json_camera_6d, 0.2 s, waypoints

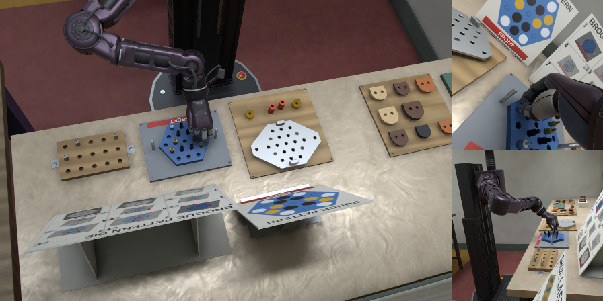R -60 -49 1184, -7 50 87, 26 85 -46, 0, tips 13 34 104, 20 46 105, 4 47 105, -8 35 47, -18 35 43. Base. Camera 1908, 9 -42 -90
{"arm": {"position": [-0.060, -0.049, 1.184], "rotation": [0.963, -0.194, 0.187, 0.261, 0.847, -0.464], "gripper": 0.000, "thumb": [0.013, 0.034, 0.104], "index": [0.020, 0.046, 0.105], "middle": [0.004, 0.047, 0.105], "ring": [-0.008, 0.035, 0.047], "little": [-0.018, 0.035, 0.043]}, "base": [0.000, 0.000, 0.000]}

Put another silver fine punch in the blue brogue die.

{"arm": {"position": [-0.061, -0.046, 1.190], "rotation": [0.963, -0.193, 0.187, 0.260, 0.847, -0.464], "gripper": 0.000, "thumb": [0.014, 0.045, 0.100], "index": [0.019, 0.040, 0.103], "middle": [0.005, 0.041, 0.103], "ring": [-0.009, 0.035, 0.047], "little": [-0.018, 0.034, 0.044]}, "base": [0.000, 0.000, 0.000]}
